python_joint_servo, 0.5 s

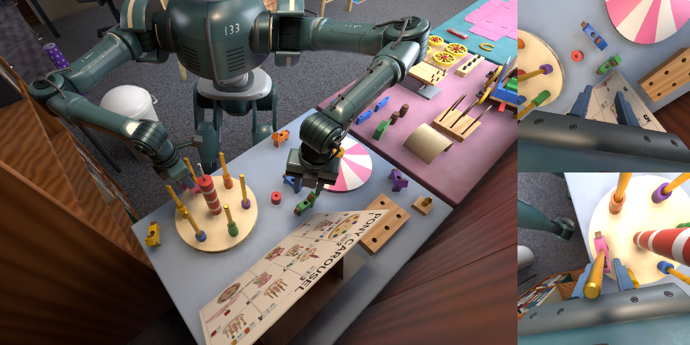R joints 88 29 -91 100 -84 84 -63, 425 -60 111, -11 11 -99, 73 69 0, 35. L joints 117 52 -118 99 105 -82 31, 466 278 172, -2 1 -100, 20 98 1, 42. Torso joints 324. Base. Camera 813 203 750, -55 -7 -83, -8 100 -3
right.servo_j([1.531, 0.504, -1.590, 1.744, -1.472, 1.466, -1.094])
right.gripper.move(0.035)
left.servo_j([2.036, 0.904, -2.065, 1.733, 1.840, -1.436, 0.537])
left.gripper.move(0.042)
torso.move(0.324)
base.move(0.000, 0.000, 0.000)

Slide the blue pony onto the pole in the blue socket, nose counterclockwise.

right.servo_j([1.643, 0.651, -1.552, 1.704, -1.411, 1.560, -0.963])
left.servo_j([2.048, 1.010, -2.155, 1.928, 1.862, -1.359, 1.344])
